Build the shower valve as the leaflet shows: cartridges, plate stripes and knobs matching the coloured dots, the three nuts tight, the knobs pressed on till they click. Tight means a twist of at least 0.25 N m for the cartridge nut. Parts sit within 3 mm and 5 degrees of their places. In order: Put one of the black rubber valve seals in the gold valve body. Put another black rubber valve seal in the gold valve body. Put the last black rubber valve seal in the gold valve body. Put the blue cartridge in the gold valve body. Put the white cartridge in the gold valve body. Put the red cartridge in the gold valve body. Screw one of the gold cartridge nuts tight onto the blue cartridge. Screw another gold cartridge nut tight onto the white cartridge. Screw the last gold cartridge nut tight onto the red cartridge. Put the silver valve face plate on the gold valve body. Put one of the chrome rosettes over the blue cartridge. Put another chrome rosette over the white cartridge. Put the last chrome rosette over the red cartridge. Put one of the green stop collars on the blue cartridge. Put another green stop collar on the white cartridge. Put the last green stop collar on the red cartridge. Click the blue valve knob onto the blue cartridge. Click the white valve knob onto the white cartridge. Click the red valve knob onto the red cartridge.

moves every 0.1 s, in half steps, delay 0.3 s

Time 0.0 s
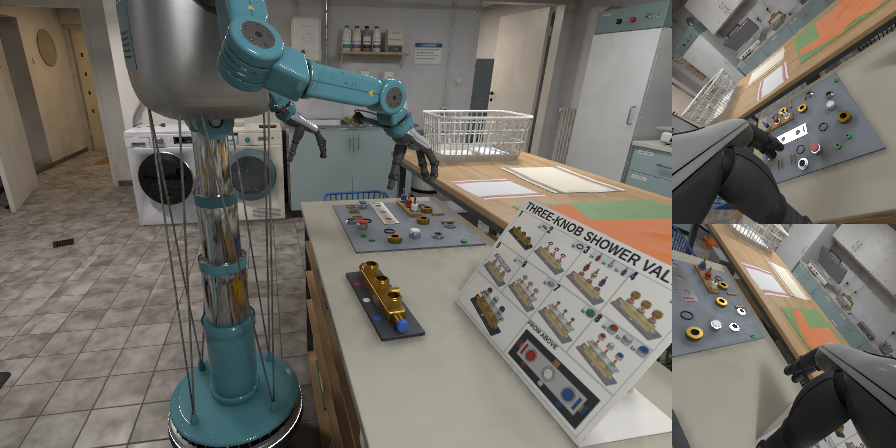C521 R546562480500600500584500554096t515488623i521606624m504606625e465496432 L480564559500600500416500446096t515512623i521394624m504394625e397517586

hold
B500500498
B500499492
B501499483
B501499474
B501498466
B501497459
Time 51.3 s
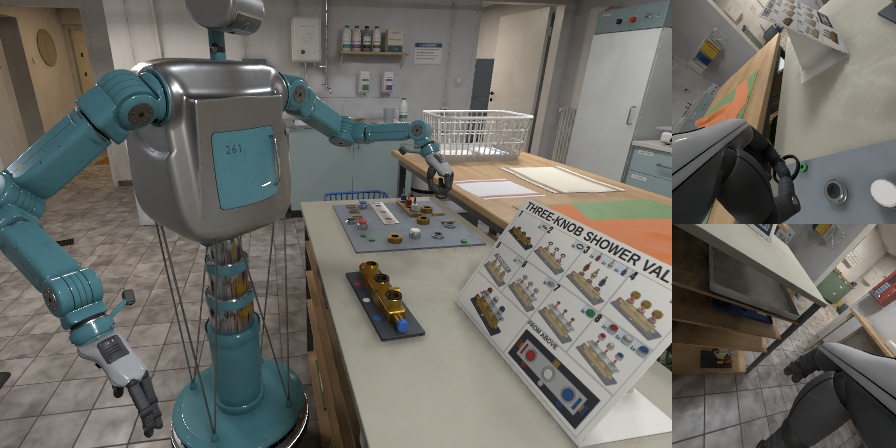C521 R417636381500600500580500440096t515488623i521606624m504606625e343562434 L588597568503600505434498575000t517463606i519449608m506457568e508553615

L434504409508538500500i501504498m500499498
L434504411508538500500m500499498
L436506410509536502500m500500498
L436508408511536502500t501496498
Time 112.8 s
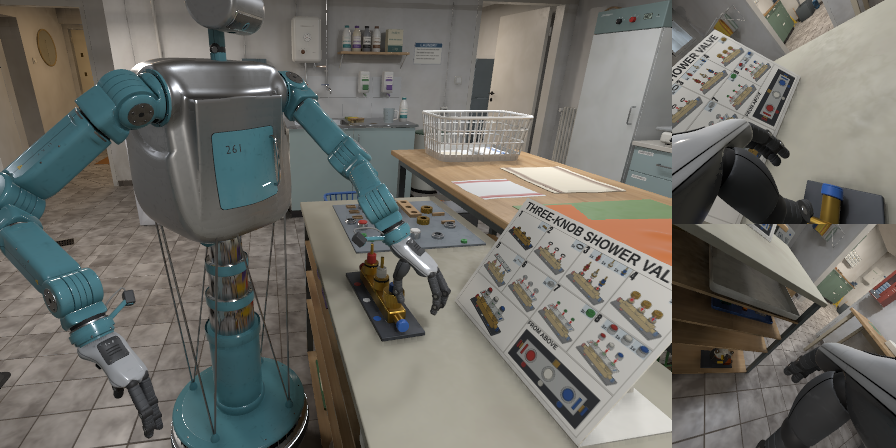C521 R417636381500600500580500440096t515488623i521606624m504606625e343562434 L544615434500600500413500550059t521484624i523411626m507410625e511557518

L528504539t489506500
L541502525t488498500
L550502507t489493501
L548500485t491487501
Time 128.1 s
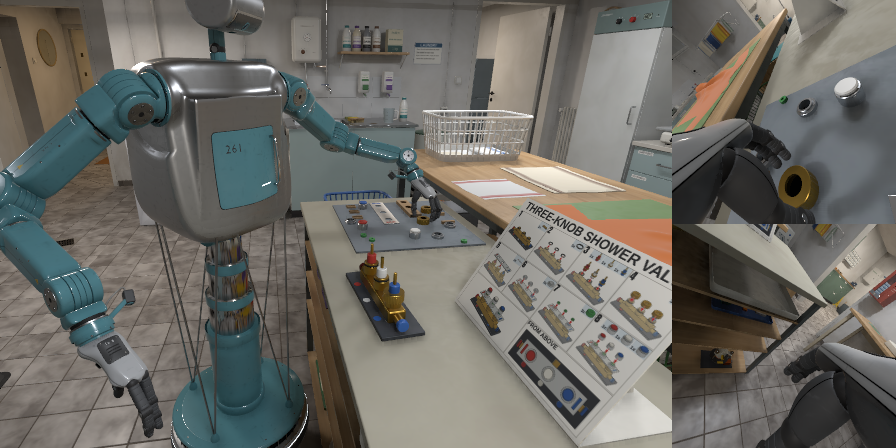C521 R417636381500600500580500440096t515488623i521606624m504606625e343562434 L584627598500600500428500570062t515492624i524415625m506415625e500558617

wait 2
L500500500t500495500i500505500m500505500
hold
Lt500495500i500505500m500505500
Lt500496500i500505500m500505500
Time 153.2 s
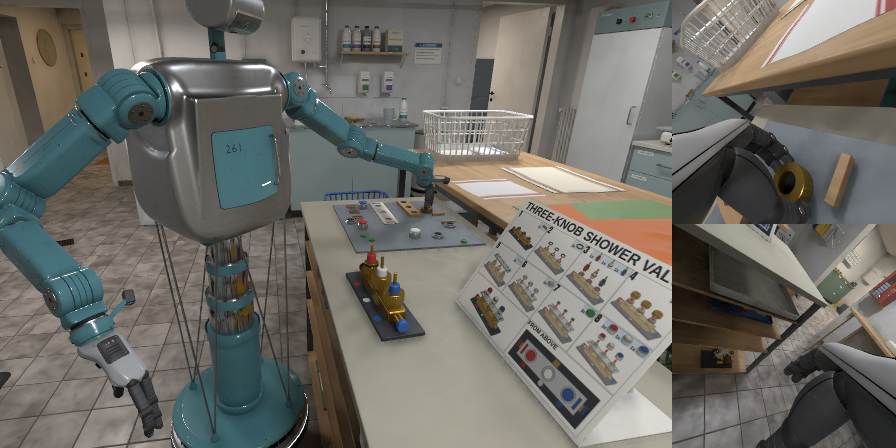C521 R417636381500600500580500440096t515488623i521606624m504606625e343562434 L594629630500600500468500405043t515483624i524426626m506425625e516559601

L500490500
L500474500t501483497i499509498m500508498
L498452488500504500500m500509498
L491434465500510500500
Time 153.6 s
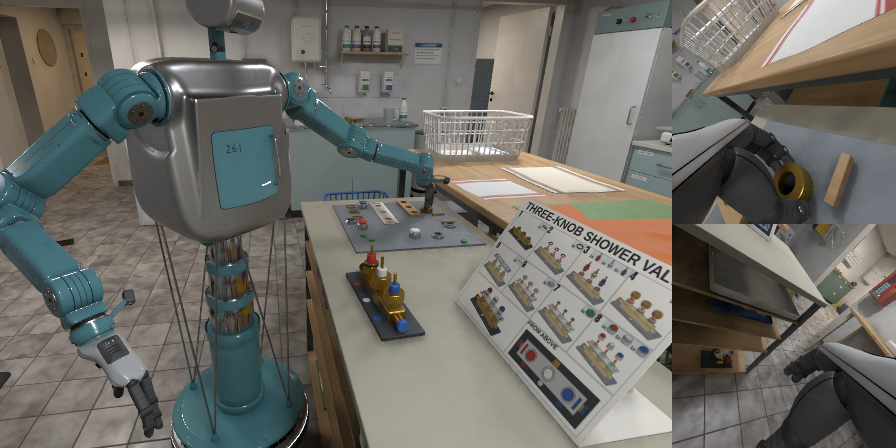C521 R417636381500600500580500440096t515488623i521606624m504606625e343562434 L594629630500600500468500405041t515482624i524427626m506426625e516559601

L486432439500518500500
L480440416500524500500
L477452401500530502500e477492529
L474460395498532502500e483494519
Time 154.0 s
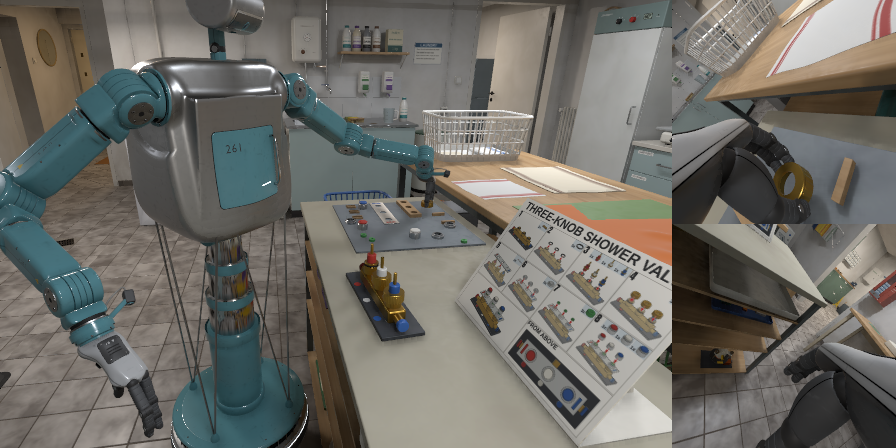C521 R418636381500600500580500440096t515488623i521606624m504606625e343562434 L593620627500600500465500406040t515482624i524428625m506426625e512558607

L472466393498532502500e490498510
L469472392498532500500e493502503
L467476390498534500500e498504498
L465476391498534502500e503506493
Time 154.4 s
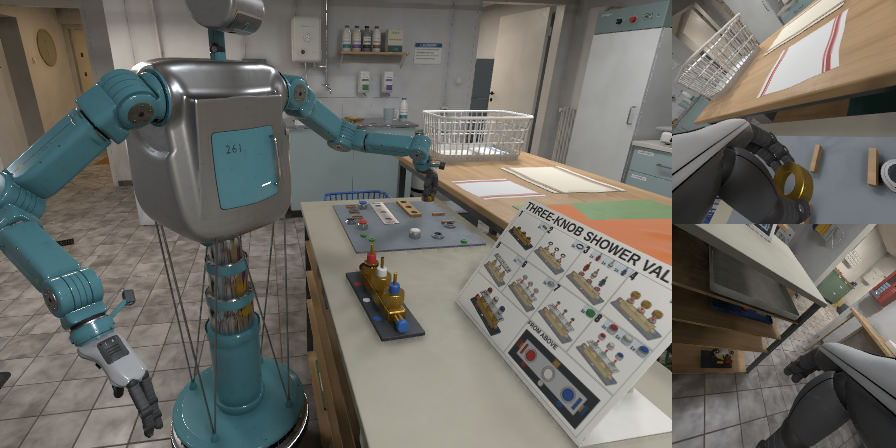C521 R417636381500600500580500440096t515488623i521606624m504606625e343562434 L589609608500600501447501415040t515482624i524428625m506426625e507556613

L461478391498534502500e506508489
L461482393498534500500e509510484
L459484394500534500500e512512479
L458484394500534500500
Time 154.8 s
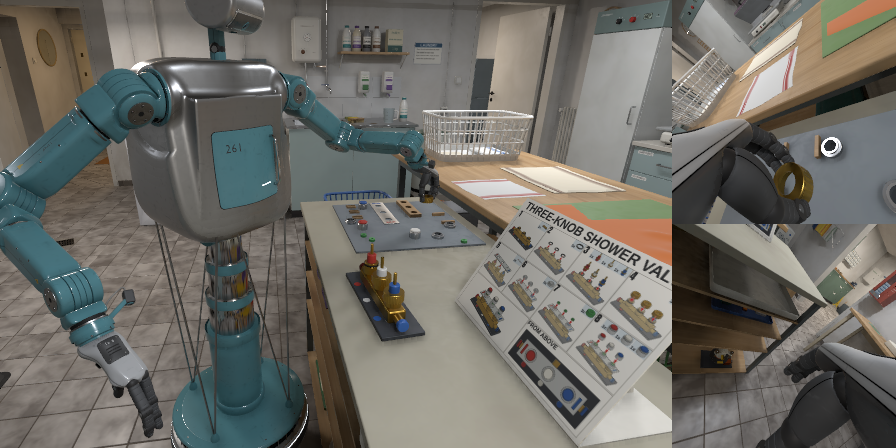C521 R417636381500600500580500440096t515488623i521606624m504606625e343562434 L582604585500600501428501430040t515482624i524428625m506426625e506557613

L456484394498534502500
L454486395498534502500
L452486395498534500500
L450488398498534500500
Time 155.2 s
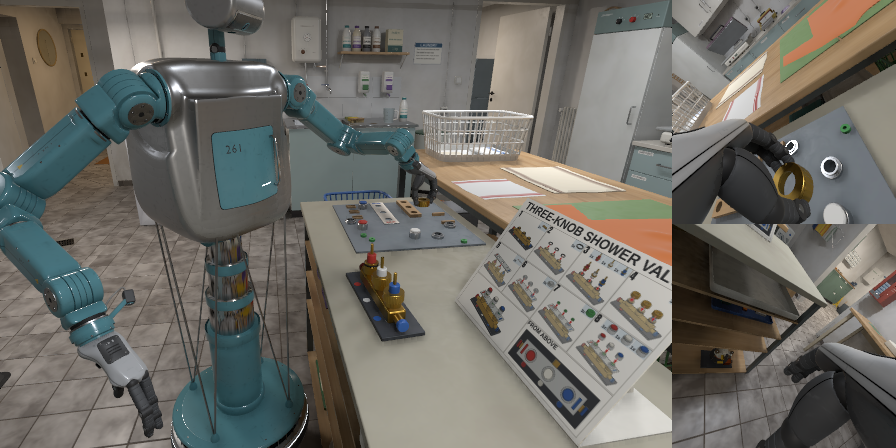C521 R417636381500600500580500440096t515488623i521606624m504606625e343562434 L573600563501600501414501450040t515482624i524428625m506426625e508560609

L448490400500534502500
L446490400500534500500e514520446
L443492401498534500500e512518445
L441492401498534500500
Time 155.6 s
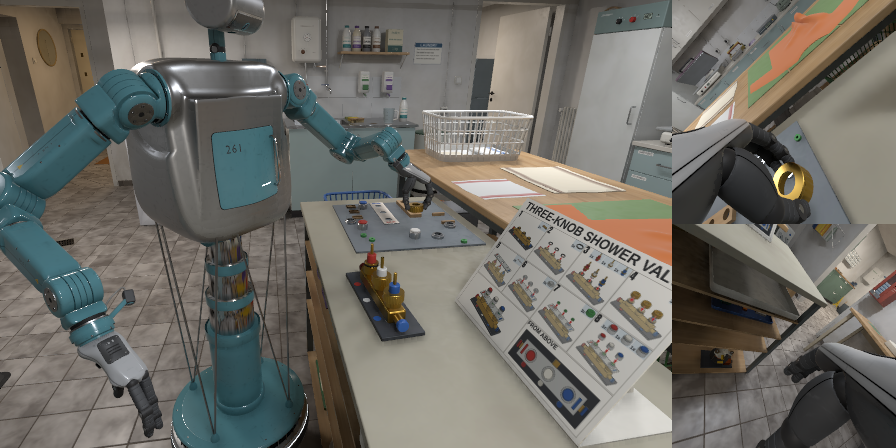C521 R417636381500600500580500440096t515488623i521606624m504606625e343562434 L563597541500600500404500473040t515482624i524428625m506426625e511565600

L439494404500534502500
L439494404500534502500
L437494406498534500500
L435494406498534500500
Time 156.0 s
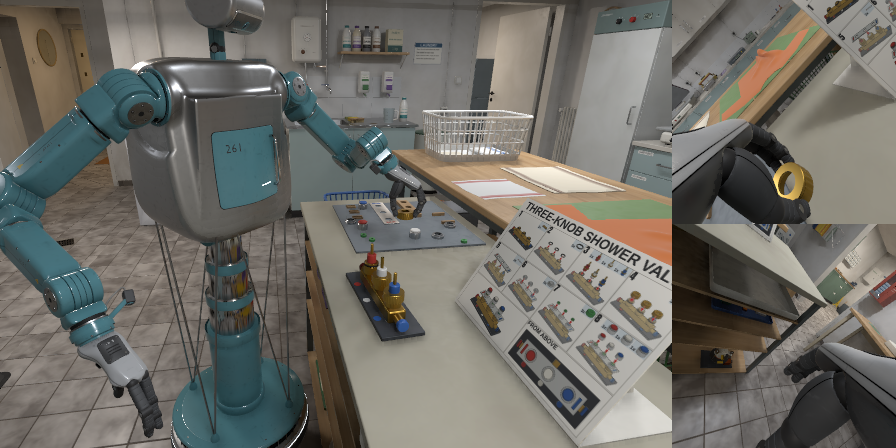C521 R417636381500600500580500440096t515488623i521606624m504606625e343562434 L551596520501600501400501497040t515482624i524428625m506426625e514570588

L436496410498532500500e501510433
L437500416500530502500e500506435
L447502433500524502500
L462506452498518500500
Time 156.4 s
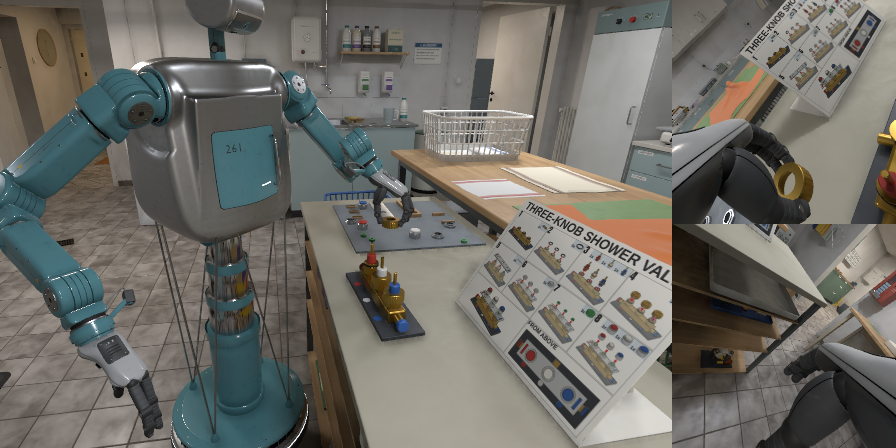C521 R417636381500600500580500440096t515488623i521606624m504606625e343562434 L538594499500600501403500522040t515482624i524428625m506426625e514574573

L479522474498510500500
L492542489
L498550498
L500542502
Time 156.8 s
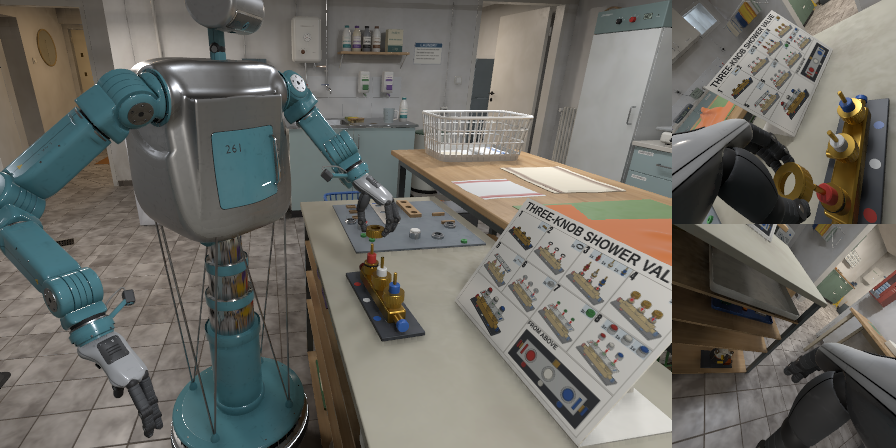C521 R417636381500600500580500440096t515488623i521606624m504606625e343562434 L527595485500600501408500539040t515482624i524428625m506426625e513575561

L500526502
L500512500
hold
hold
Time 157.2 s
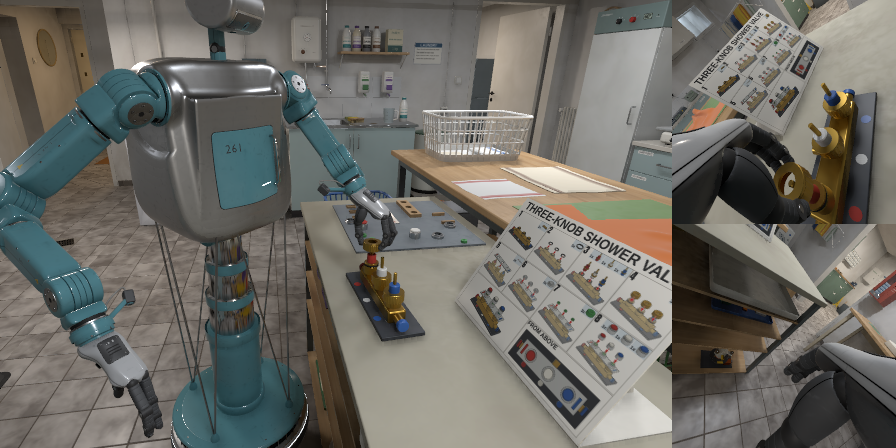C521 R417636381500600500580500440096t515488623i521606624m504606625e343562434 L526604483500600501409500541040t515482624i524428625m506426625e510578563

L500498500
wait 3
L500502498
L500506498
L500510500
L500510500
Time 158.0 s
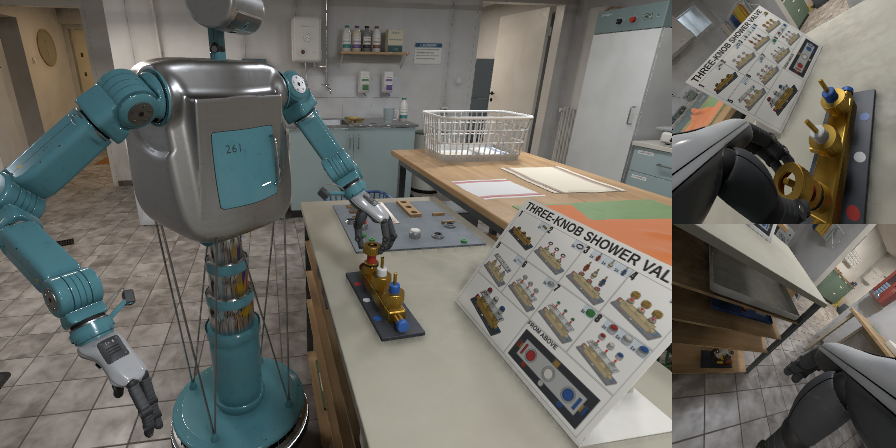C521 R417636381500600500580500440096t515488623i521606624m504606625e343562434 L526605483500600500409500541040t515482624i524428625m506426625e510578564

L500510500
L500512500
L500512500
L500512500
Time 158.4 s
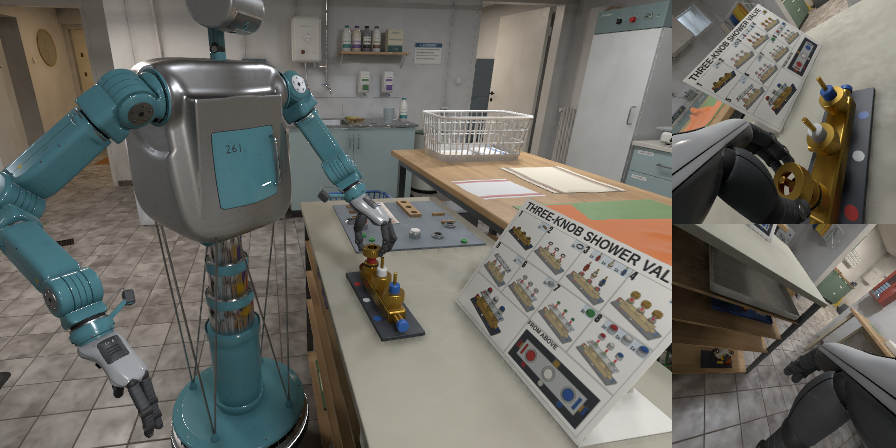C521 R417636381500600500580500440096t515488623i521606624m504606625e343562434 L526607483500600500409500541040t515482624i524428625m506426625e509578564

L500510502
L500510500
L500512500
L498512500
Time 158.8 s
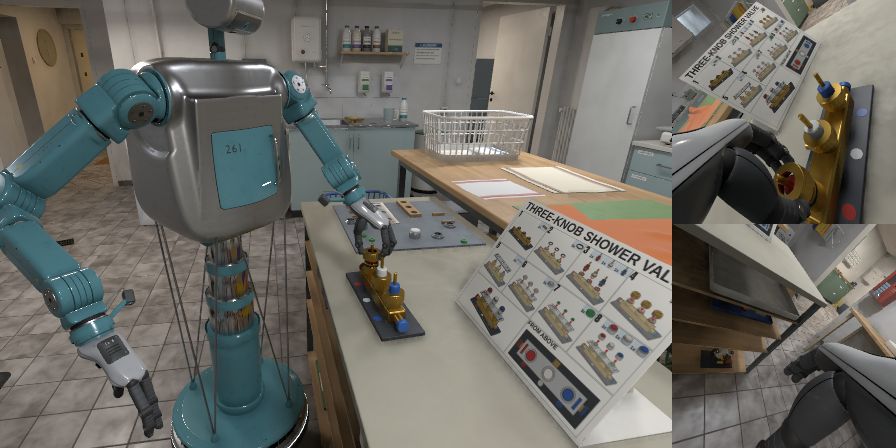C521 R417636381500600500580500440096t515488623i521606624m504606625e343562434 L526610483500600500409500541040t515482624i524428625m506426625e508579564

L500510500
L500510500
L500512500
L500512500
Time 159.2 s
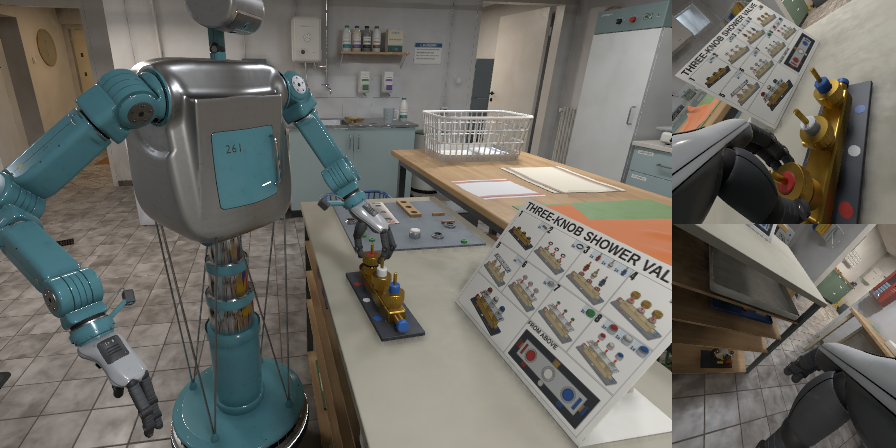C521 R417636381500600500580500440096t515488623i521606624m504606625e343562434 L526612483500600500409500541040t515482624i524428625m506426625e507579565

L500510500e505498503
L500506500
hold
hold
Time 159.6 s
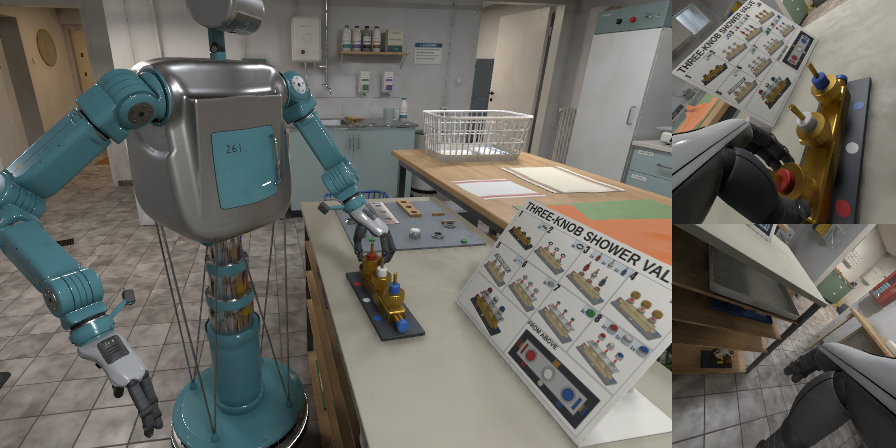C521 R417636381500600500580500440096t515488623i521606624m504606625e343562434 L526615483500600500409500541040t515482624i524428625m506426625e507580566

L514504508t501491499i499504500m500505499
L531504514t500499500i500501500m500501500
L550504515t499500500i500499500m500498500
L563502508t497498500i500497500
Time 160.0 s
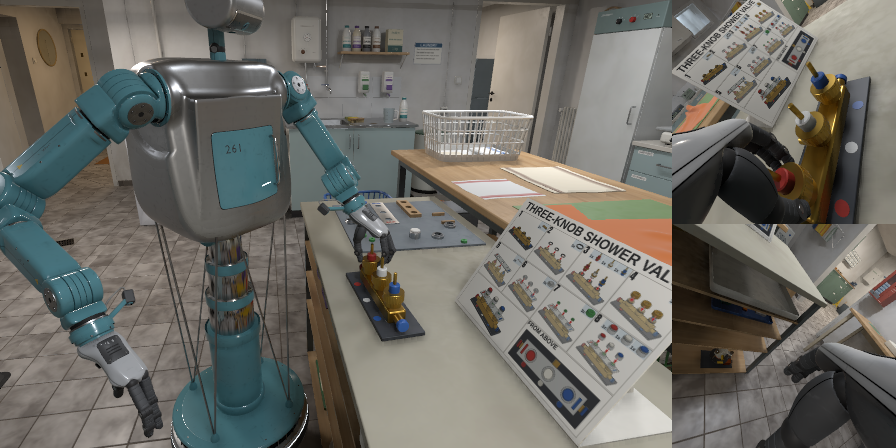C521 R417636381500600500580500440096t515488623i521606624m504606625e343562434 L526615483500600500409500541040t515482624i524428625m506426625e508579566

L559500489t500494500i500496500m500496500
L547500469t503493500i500496500m500496500
L528498454t506499500i500491500m500492500
L509498449t508507500i500486500m500488500
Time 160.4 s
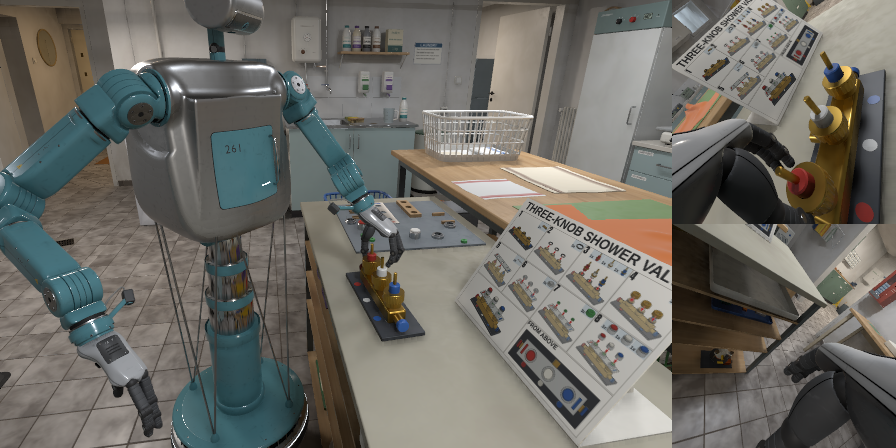C521 R417636381500600500580500440096t515488623i521606624m504606625e343562434 L533616486499600501409499541051t512493624i524427625m506426625e510577568

L488500456t509511500m500490500
L469502465t510513500m500494500
L456502484t509515500
L454506507t505517499
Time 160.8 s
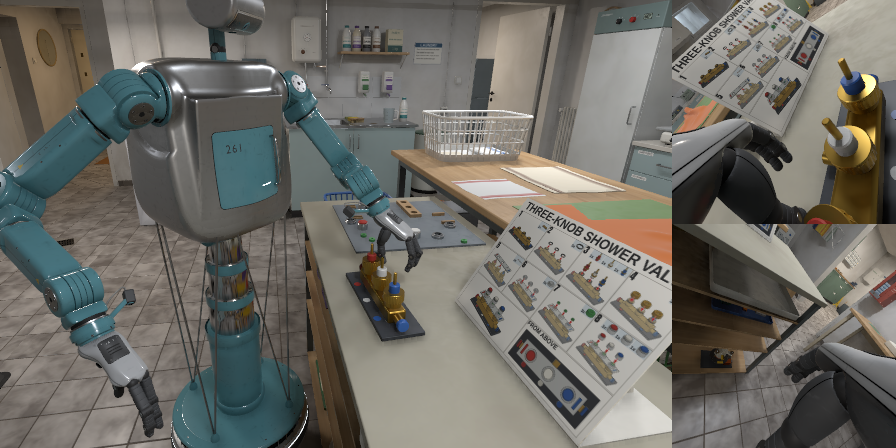C521 R418636381500600500580500440096t515488623i521606624m504606625e343562434 L541616480500600501409500541052t509487624i524420626m506419625e512576561

L464506527t499517499e495506525
L481504540t495513498i499500500
L500502543t494507499
L518502539t493501500
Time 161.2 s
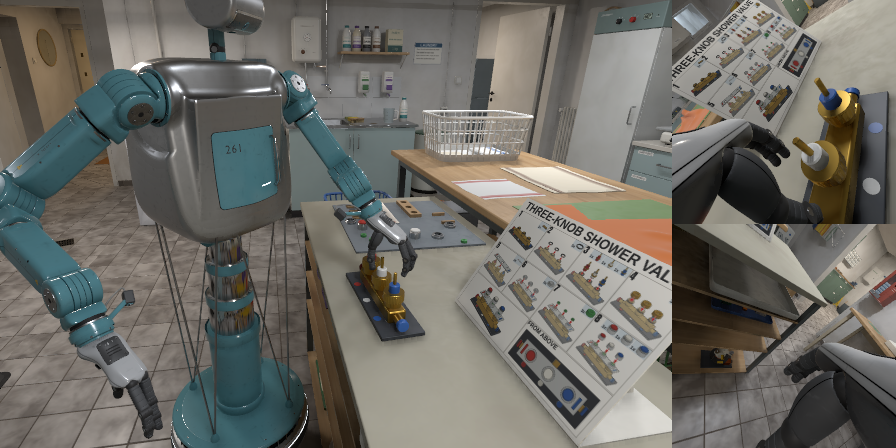C521 R417636381500600500580500440096t515488623i521606624m504606625e343562434 L534615474500600500409500541068t525494625i524411625m506411625e510578557

L533500526t490495501
L545500512t490492501
L549500491t490487501
L540500472t497486501
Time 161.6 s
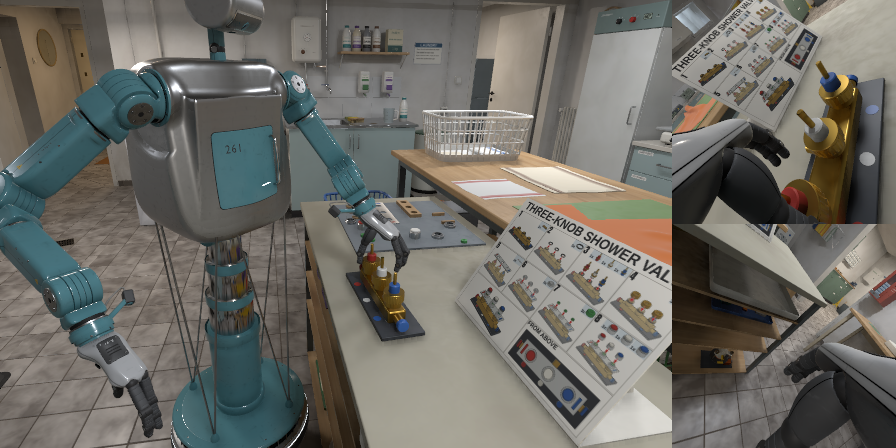C521 R417636381500600500580500440096t515488623i521606624m504606625e343562434 L533616482500600500409500541083t524509623i524411625m506411625e510578565

L517498458t503488501
L498498456t507492501
L478500461t509496501
L464502472t510501501
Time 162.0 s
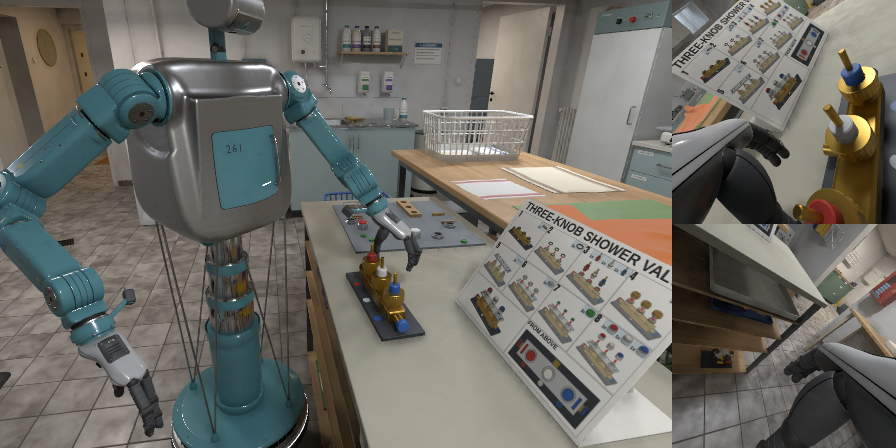C521 R418636381500600500580500440096t515488623i521606624m504606625e343562434 L540616483500600501409500541076t507502623i523411625m506411625e512576565

L455502490500500500500t510506501
L453504511t507511500
L463506531t502514500
L482506544t496516499e500502541
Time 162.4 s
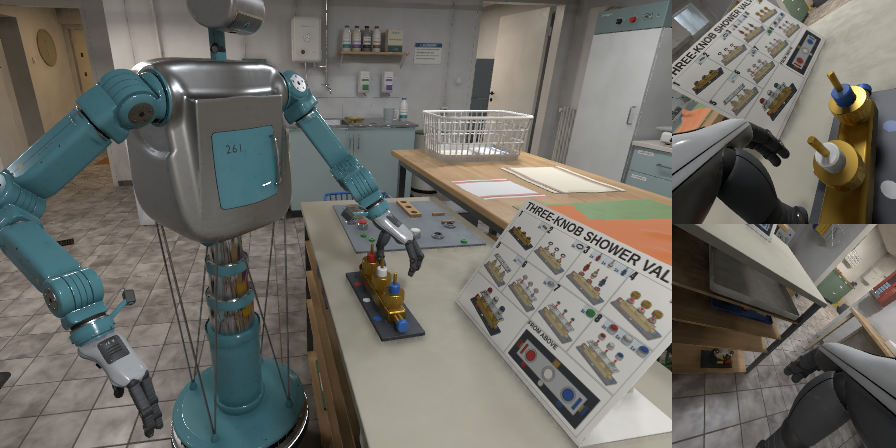C521 R418636381500600500580500440096t515488623i521606624m504606625e343562434 L539616474500600500409500541059t512485624i523411625m506411625e511576557

L505504546t493514499
L524504542t491509499
L540502527t489500500
L549500509t485494501
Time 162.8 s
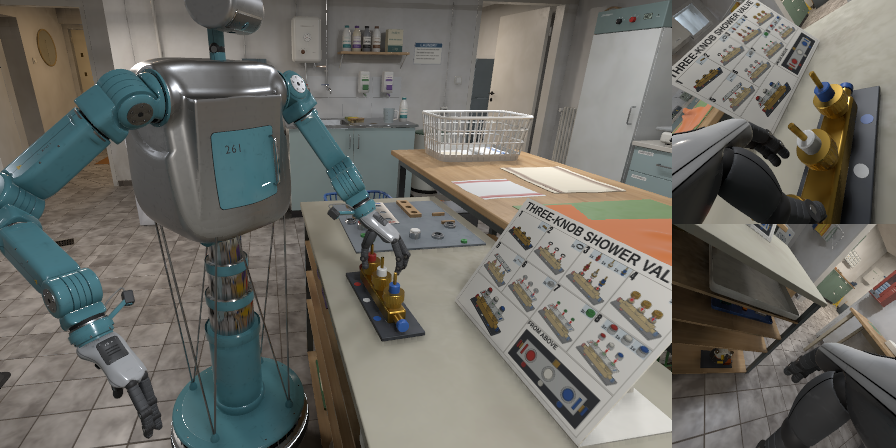C521 R417636381500600500580500440096t515488623i521606624m504606625e343562434 L531616477500600499409500541069t529495624i523411625m506411625e509578561

L551500488t487487502
L543498467t492483501
L516498456t501486501
L494498456t505490501
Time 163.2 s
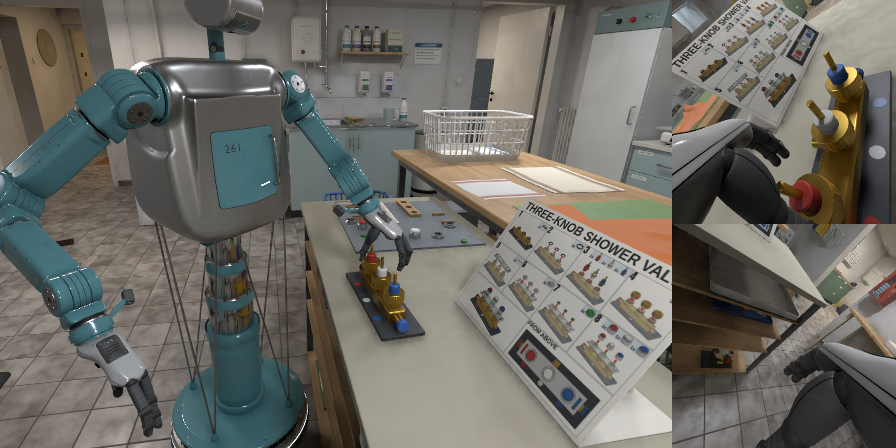C521 R417636381500600500580500440096t515488623i521606624m504606625e343562434 L536617484499600501409499541086t517512622i523411625m506411625e511577567

L473500464t508495501
L461502477t509501501
L455504496t509507501
L454506515t507512501
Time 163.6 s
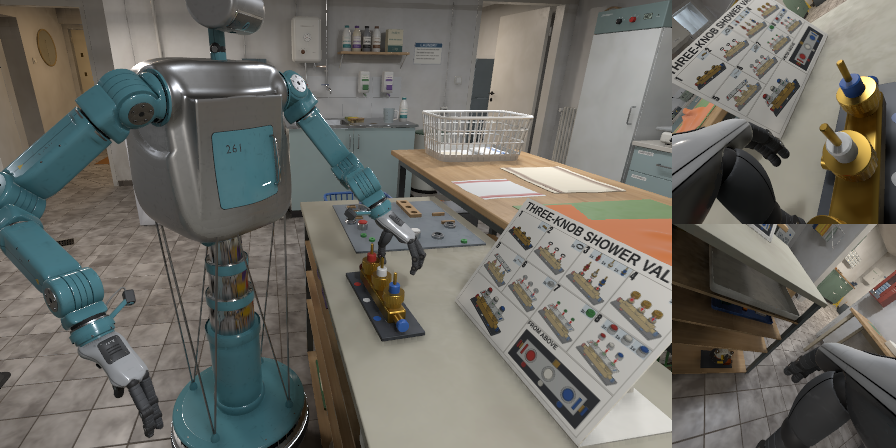C521 R418636381500600500580500440096t515488623i521606624m504606625e343562434 L542616478500600501409500541067t505493623i523411625m506411625e512576560

L466508533t503518500e494506532
L485508548t496520500
L509506549t492517499
L529504543t490510499
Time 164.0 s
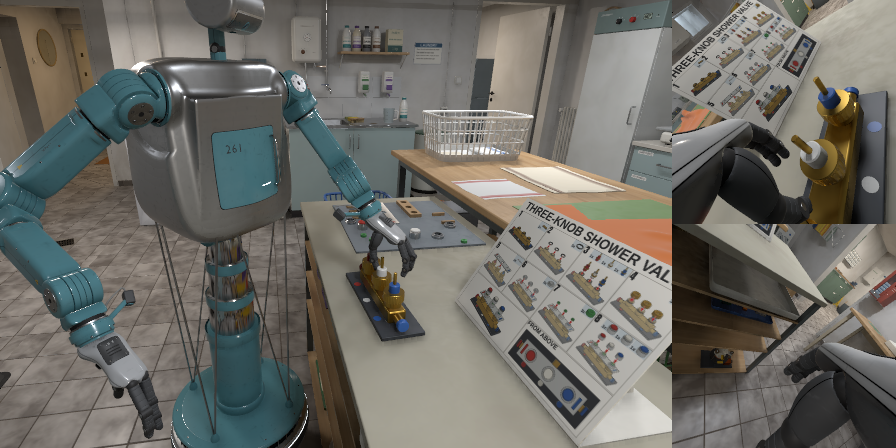C521 R417636381500600500580500440096t515488623i521606624m504606625e343562434 L534616474500600499409500541055t522481624i523411625m506411625e509578558

L543502524t489500500
L551500502t484493500
L550498482t485487501
L545496467t488481502
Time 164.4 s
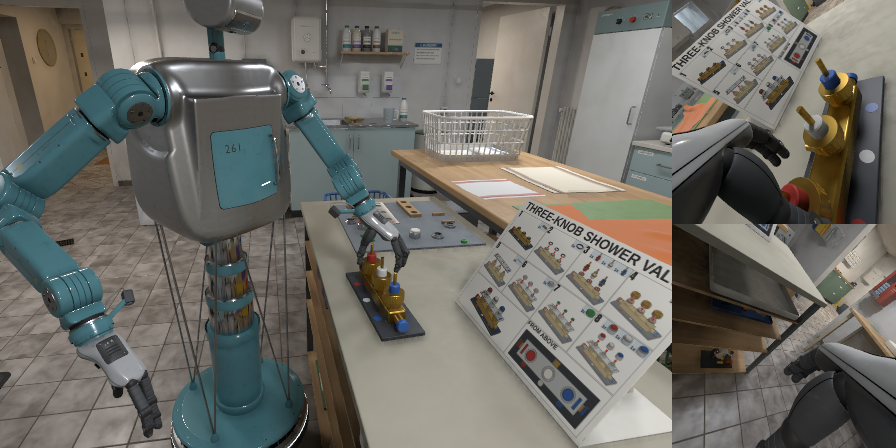C521 R417636381500600500580500440096t515488623i521606624m504606625e343562434 L533617482499600500409499541083t527509623i523411625m506411625e510578566

L522498453t500482501
L491500453t507488501
L467500466t509495501
L455502480t510502501
